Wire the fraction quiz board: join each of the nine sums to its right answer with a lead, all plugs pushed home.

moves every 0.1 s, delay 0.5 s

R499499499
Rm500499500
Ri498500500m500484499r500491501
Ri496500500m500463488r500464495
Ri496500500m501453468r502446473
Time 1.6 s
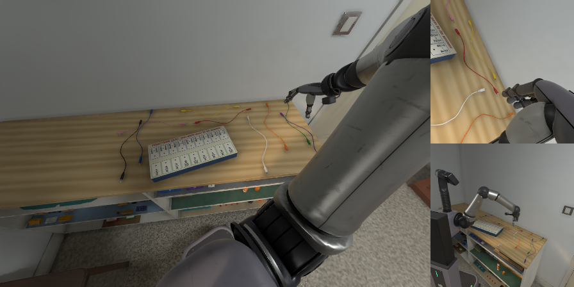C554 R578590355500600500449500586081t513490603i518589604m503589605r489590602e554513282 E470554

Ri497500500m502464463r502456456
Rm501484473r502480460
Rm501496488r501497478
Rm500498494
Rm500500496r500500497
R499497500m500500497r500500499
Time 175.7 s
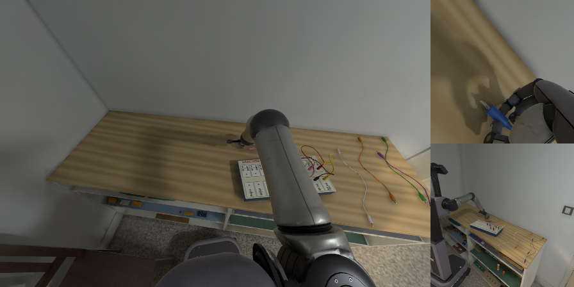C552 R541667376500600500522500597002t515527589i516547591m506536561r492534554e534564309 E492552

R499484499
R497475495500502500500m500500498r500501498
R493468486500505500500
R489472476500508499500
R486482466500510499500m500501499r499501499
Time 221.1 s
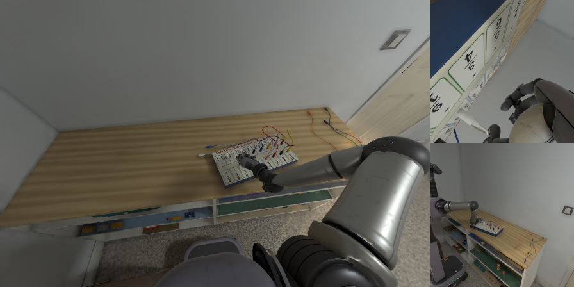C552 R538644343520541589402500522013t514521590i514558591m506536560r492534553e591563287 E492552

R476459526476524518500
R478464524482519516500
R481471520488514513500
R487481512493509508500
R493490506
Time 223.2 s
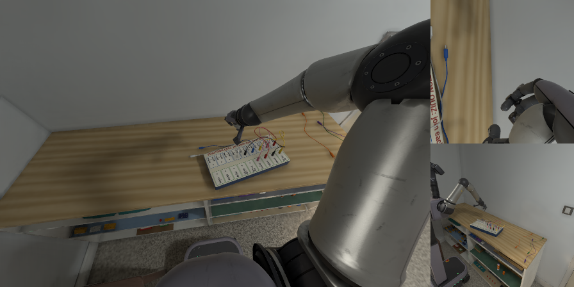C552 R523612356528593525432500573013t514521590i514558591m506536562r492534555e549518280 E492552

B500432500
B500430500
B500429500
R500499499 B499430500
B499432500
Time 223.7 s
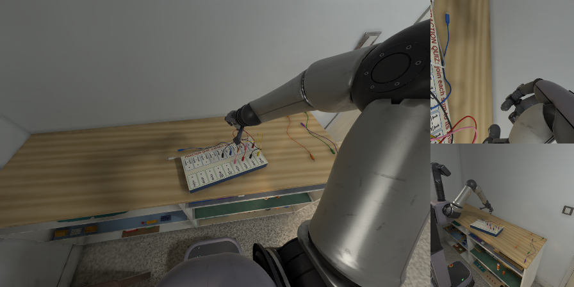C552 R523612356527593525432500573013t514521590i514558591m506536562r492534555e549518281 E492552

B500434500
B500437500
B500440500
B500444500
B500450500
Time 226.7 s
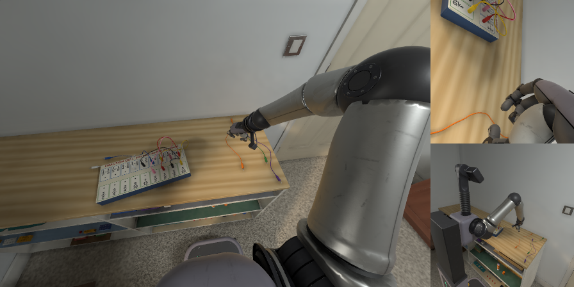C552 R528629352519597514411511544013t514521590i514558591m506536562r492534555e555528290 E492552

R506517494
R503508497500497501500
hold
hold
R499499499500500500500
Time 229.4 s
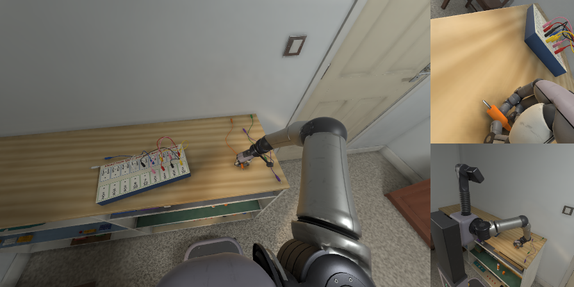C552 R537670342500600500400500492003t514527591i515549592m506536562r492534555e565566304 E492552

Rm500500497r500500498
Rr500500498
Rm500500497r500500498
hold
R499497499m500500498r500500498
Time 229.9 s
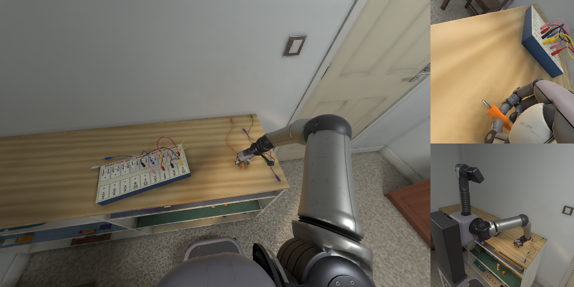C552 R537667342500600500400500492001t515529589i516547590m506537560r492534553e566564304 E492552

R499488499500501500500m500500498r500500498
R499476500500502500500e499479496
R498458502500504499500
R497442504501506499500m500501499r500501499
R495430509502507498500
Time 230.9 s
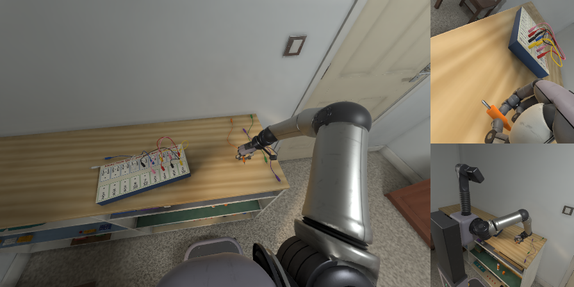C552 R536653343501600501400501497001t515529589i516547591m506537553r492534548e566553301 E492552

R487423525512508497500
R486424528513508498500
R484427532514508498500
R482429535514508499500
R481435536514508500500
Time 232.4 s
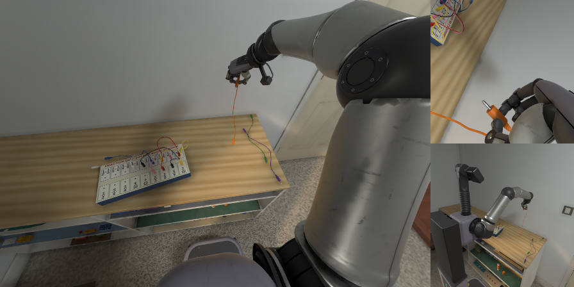C552 R522572376512591539404500529001t515529589i516547591m506538553r492536547e545518282 E492552

hold
hold
hold
hold
hold
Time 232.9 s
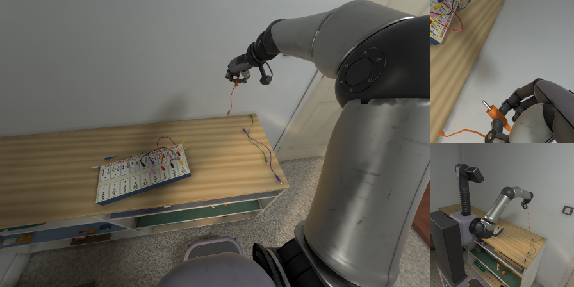C552 R522572376512591540404500529001t515529589i516547591m506538553r492536547e545518282 E492552

hold
B500502500
B500507500
B501514500
B501522500
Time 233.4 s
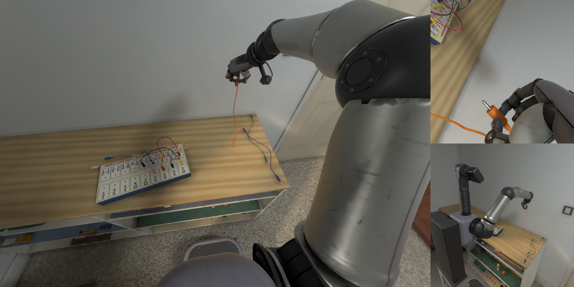C552 R522572376512591540404500529001t515529589i516547591m506538553r492536547e545518282 E492552

B501530500
B502537500
B502543500
B502549500
B503554500
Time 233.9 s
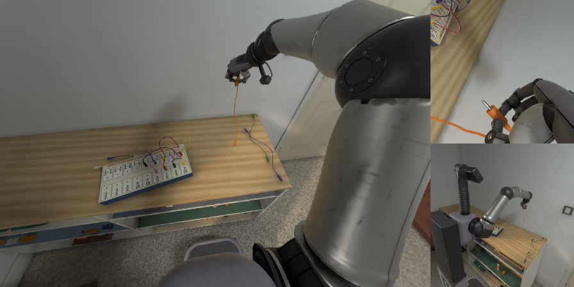C552 R521572376512591540404500529001t515529589i516547591m506538553r492536547e545518282 E492552

B503558500
B503562500
B503566500
B503568500
B503570500
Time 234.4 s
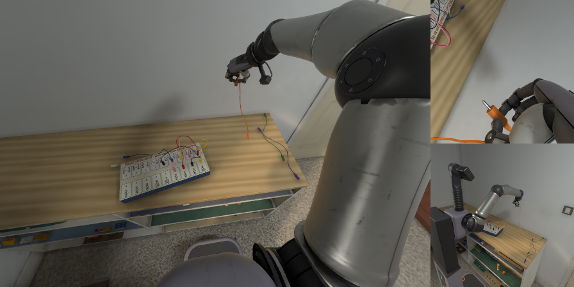C552 R521572376512591540404500529001t515529589i516547591m506538553r492536547e547518282 E492552

B504570500
Rt502515493i504484488 B504570500
B503569500
B503568499
B503565499
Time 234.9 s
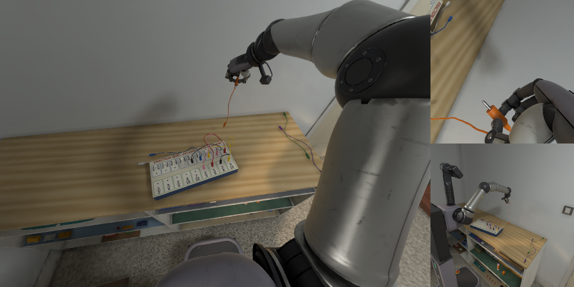C552 R522572376512591540404500529001t515529589i516547591m506538553r492536547e549518282 E492552

B503561500
B503557500
B503552500
B502546500
B502540500
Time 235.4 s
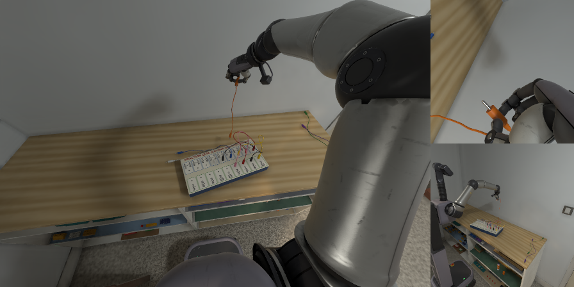C552 R522572376512591540404500529001t515529590i516547591m506538553r492536547e549518282 E492552

B501534500
B501527500
B501520500
B501512500
B500505500
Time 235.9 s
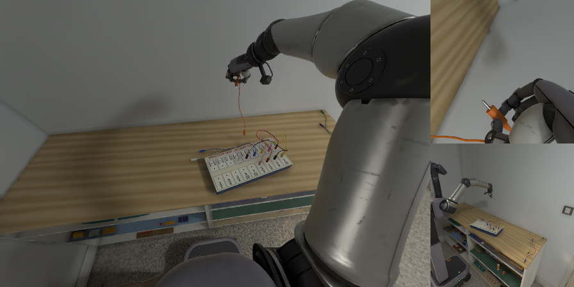C552 R522572376513591540404500529001t515529590i516547591m506538553r492536547e548518282 E492552

hold
hold
hold
hold
hold
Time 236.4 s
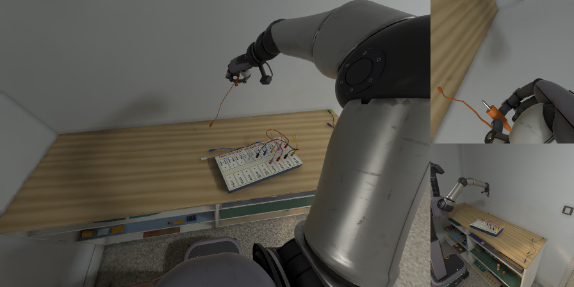C552 R522572376513591540404500529001t515529590i516547591m506538553r492536547e546518282 E492552

hold
hold
hold
hold
hold
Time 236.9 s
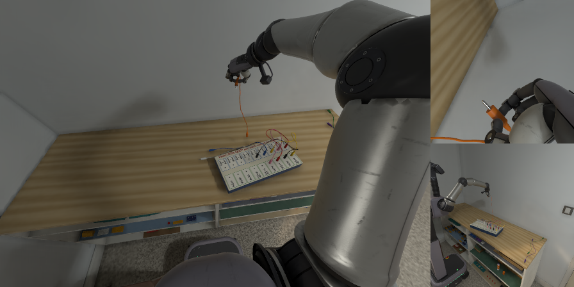C552 R522572376512591540404500529001t515529590i516547591m506538553r492536547e545518282 E492552

hold
hold
hold
hold
hold
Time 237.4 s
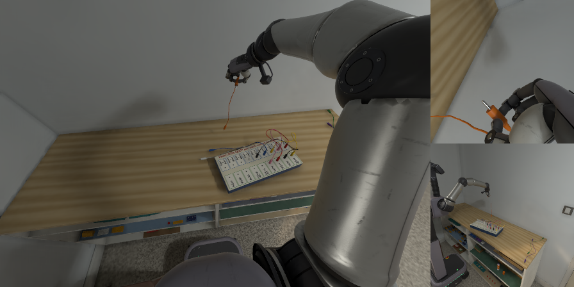C552 R522572376512591540404500529001t515529590i516547591m506538553r492536547e545518282 E492552

hold
hold
R489498496495498502500
R476497494490495504500
R460497491485492505500
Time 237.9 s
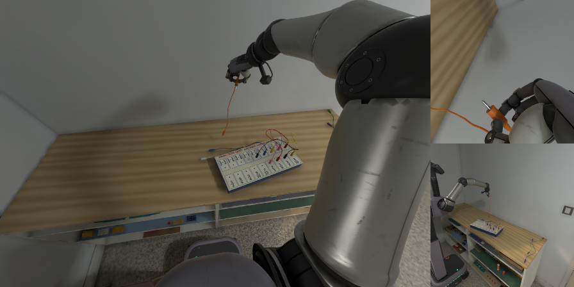C552 R522572376512591540404500529001t515529590i516547591m506538553r492536547e545518282 E492552

R448497488482490505500
R440499486482489504500
R437502485483488503500
R436508485485489502500
R439517484487490501500
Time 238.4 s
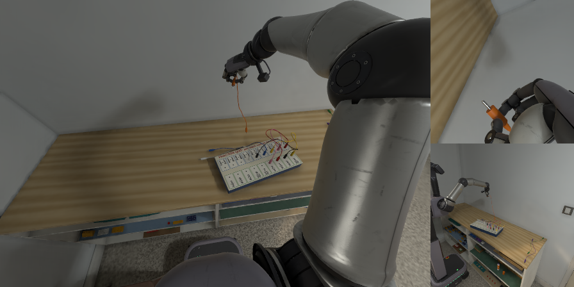C552 R517571375509593534403499526001t515529590i516547591m506538553r492536547e544519283 E492552

R450529483487492500500
R466540482487494499500
R494544480487498496500e491509504
R520544479489502492500
R538540477495504487500t501515493i504484487
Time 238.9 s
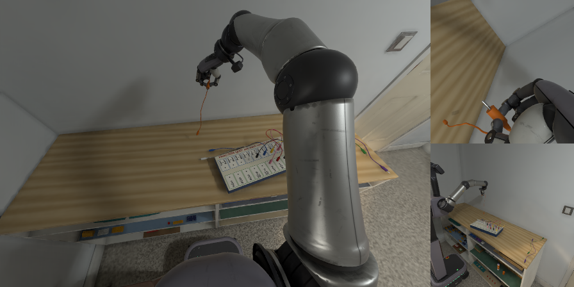C552 R492573369501599511401499511001t515529590i516547591m506538553r492536547e533528292 E492552

R546537476501504482500
R548536475508501477500
R547537475514497474500
R546538474519490473500
R544540472522483474500
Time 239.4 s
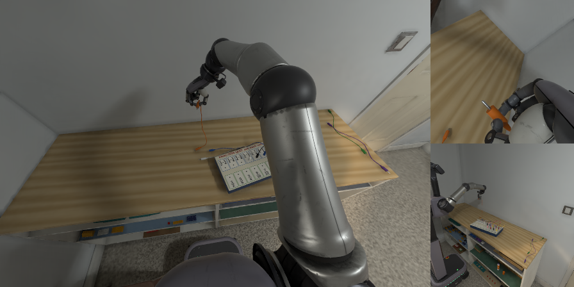C552 R486590361506600493400507506001t515529590i516547591m506538553r492536547e527534295 E492552

R544543471525478479500
R543545471526475485500
R539544475525477496500
R534541479524481507500
R529538483523488515500
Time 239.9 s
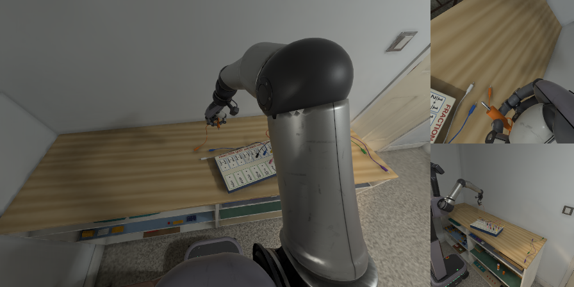C552 R507606352538592510408538507001t514529590i516547591m506538553r492536547e525523285 E492552

R524534488523495522500
R520531493524501526500e625573501
R515529497527506528500e614593489
R512528501529509527500e592604480
R512527504530509520500
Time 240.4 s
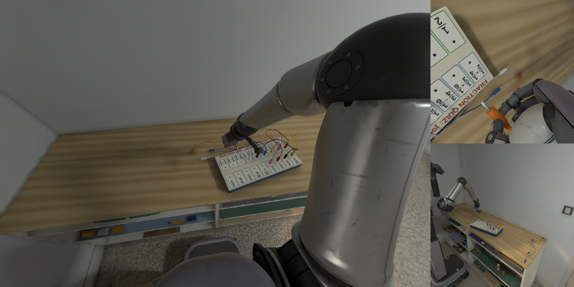C552 R524624343537576554412547495001t514529590i516547591m506538553r492536547e540518282 E492552

R513525507529508512500
R512524508523505505500
R508522508516503503500
R504515505
hold
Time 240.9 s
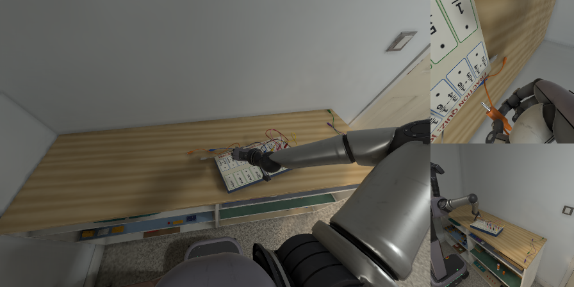C552 R530638342514560579401511509001t514529590i516546591m506538553r492536547e588548283 E492552

R499502500501500500500
R499500500
hold
hold
R499500499
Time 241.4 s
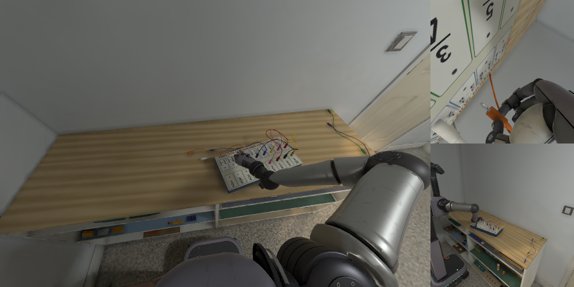C552 R534646345515538591401500517001t513529590i516546591m506538553r492536547e595570282 E492552

R498505498503500499500
R497509496506500499500
R497512496507500499500
R497511497506500499500
R498509498
R499507499
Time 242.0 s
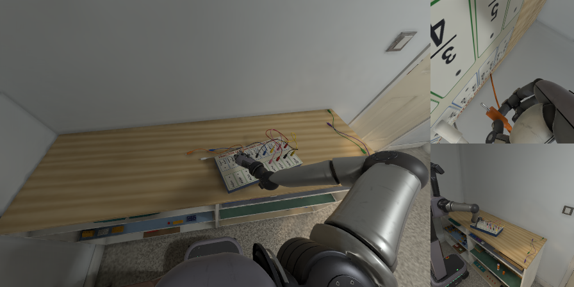C552 R534646346515538591401500517001t513529590i516546591m506538553r492536547e595571283 E492552

R499505499
R500504500
R500503498499500500500
R499502496498500500500
R499501496t504515493
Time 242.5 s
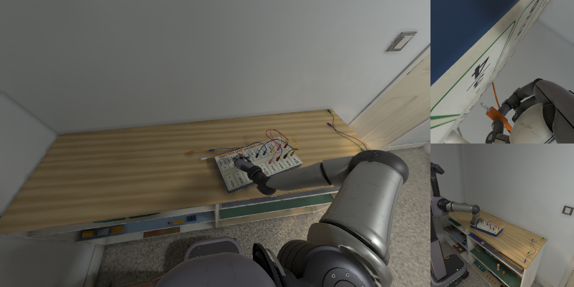C552 R534650345516530594401500517001t513529590i516546591m506538553r492536547e592575287 E492552

hold
hold
hold
hold
hold
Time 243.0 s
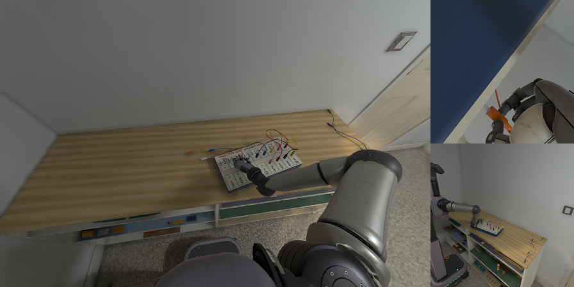C552 R534652344516531594401500517001t513529590i516547591m506538553r492536547e591576287 E492552

hold
R500501498499500500500
R500502496498500500500
R501503496497500501500
R501504496
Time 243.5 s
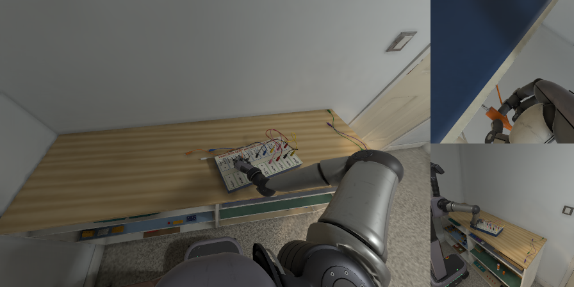C552 R534652344516531594401500517001t514528590i516546591m506538553r492536547e591575287 E492552

R501505497497500500500
R501507498
R501508498498500500500
R501509498
R501509498
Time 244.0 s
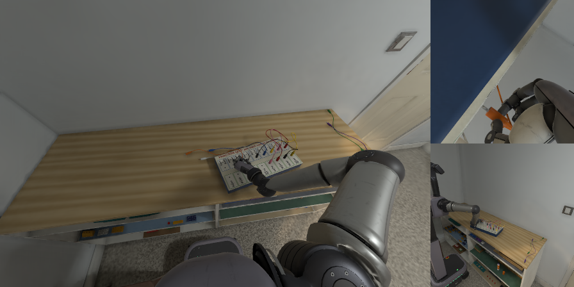C552 R534652343516533593401500517001t515528590i516546591m506538553r492536547e592575287 E492552

R501508499
hold
hold
hold
hold
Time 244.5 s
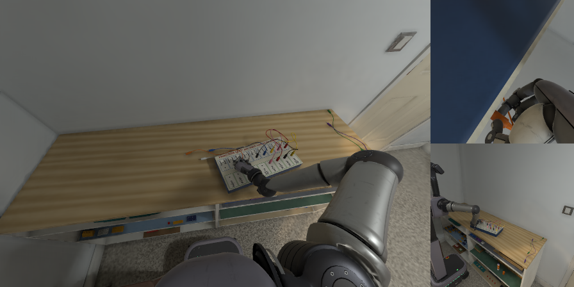C552 R534654343515535592401500517001t514529590i516547591m506538553r492536547e592576288 E492552

hold
hold
hold
hold
hold
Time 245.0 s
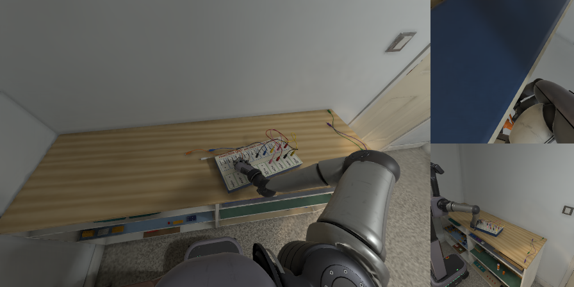C552 R534655343515535592401499517001t514529590i516547591m506538553r492536547e591576288 E492552

hold
hold
hold
R500502499t503513495i503486490
R499499498t501505498i501494496
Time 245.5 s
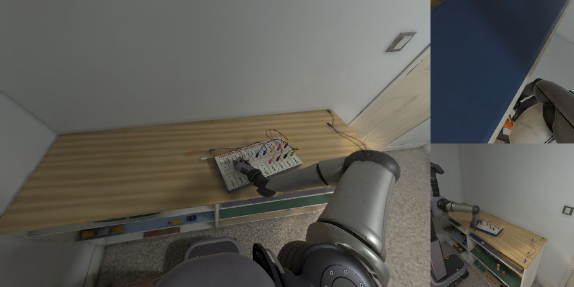C552 R534655343515535592401499517001t514529590i516547591m506538553r492536547e591576288 E492552

R498496491t500499500i500501500e506501493
R497494483t500498500i500502500e508500491
R495490477t500497500i500502500e510498489
R495486476t500494500i499507500m500500501r500499501
R495480482500500500500t500494501i499509500m500499505r500499504
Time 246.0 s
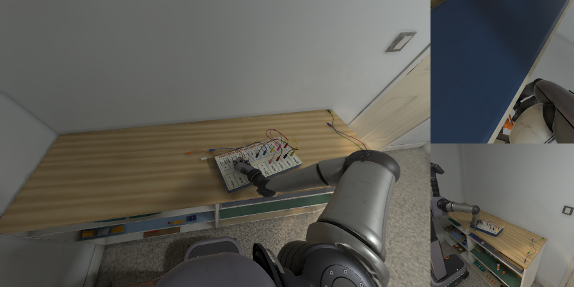C552 R534655343515535592401499517001t514529590i516547591m506538553r492536547e591576288 E492552

R494473489498502500500t500496500m500500505r500498505
R491460495491508502500m500500505r500498505
R486450499482515505500m499500505r500499505
R481445505475520508500e489449503
R478447511471523510500e474437513
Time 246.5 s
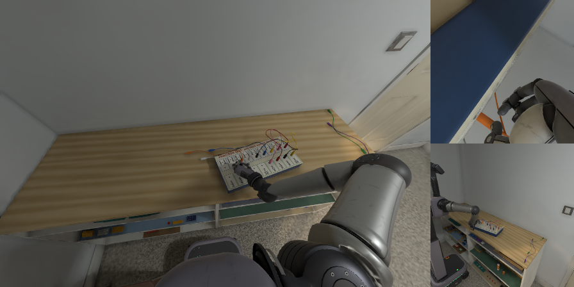C552 R533652336515536592401500517006t514525590i515550592m506538553r492536547e594575284 E492552

R478452518469526513500m500500501e464433515
R477455524469527516500m500500501e461438511
R476458527471527518500e462447507
R475460528475525518500e464457504
R477465525481520516500
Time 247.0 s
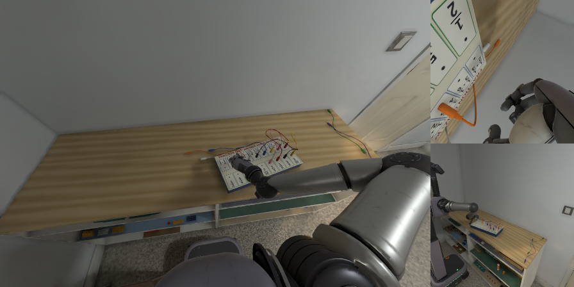C552 R529636334526551582405499530013t514521590i514558591m505537561r492533554e596564280 E492552

R481472521487514513500
R487481513492508508500
R494491506496504504500
R497496502
hold
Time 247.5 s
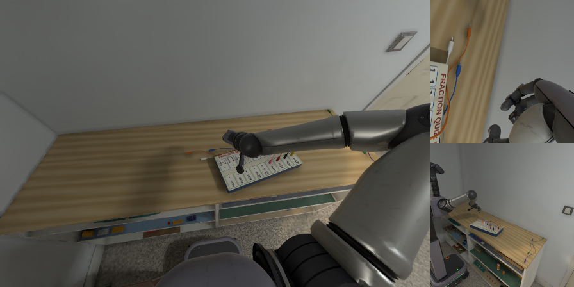C552 R521619343534585541423500563013t514521590i514558591m505537562r492533555e581540285 E492552

hold
hold
B501500504
B504499516
B508498529
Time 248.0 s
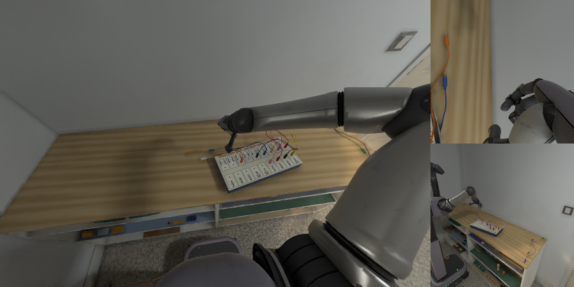C552 R516611348527593526431500573013t514521590i514558591m505537562r492533555e575534285 E492552

B509498534
B506498525
B503499513
B504499517
B507498529
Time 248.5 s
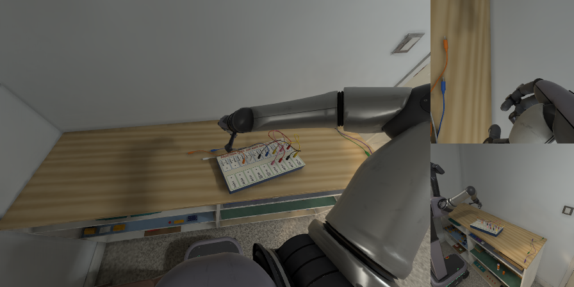C552 R515611349527593526431500573013t514521590i514558591m505537562r492533555e576534285 E492552

B509497533
B507497524
hold
hold
hold
